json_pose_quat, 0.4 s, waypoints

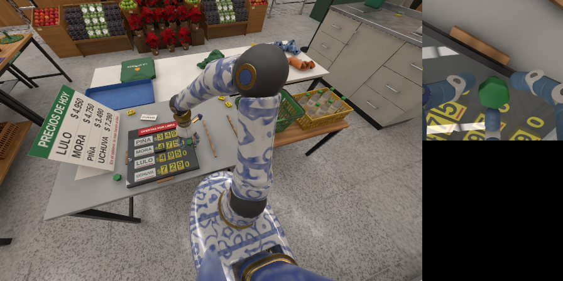R 416 119 60, 0 -1 -100, -100 2 0, 42, tips 0 -29 146, 25 15 146, -26 15 146. Base. Camera 7 130 669, 52 -17 -84, -30 -95 0
{"arm": {"position": [0.416, 0.119, 0.060], "rotation": [0.002, 0.701, -0.713, 0.004], "gripper": 0.042, "thumb": [0.000, -0.029, 0.146], "index": [0.025, 0.015, 0.146], "middle": [-0.026, 0.015, 0.146]}, "base": [0.000, 0.000, 0.000]}

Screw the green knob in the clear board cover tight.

{"arm": {"position": [0.416, 0.118, 0.058], "thumb": [0.000, -0.028, 0.146], "index": [0.026, 0.015, 0.147]}}
